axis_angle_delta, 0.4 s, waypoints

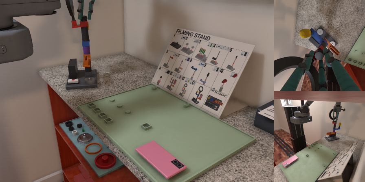R 486 324 1208, -11 17 -98, 85 -49 -19, 38. Camera -2 -810 1386, 52 74 -43, 82 -57 -1

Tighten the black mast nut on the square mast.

position: 0.1 0.1 -0.1; rotation: 0.00 0.00 1.00 45.7
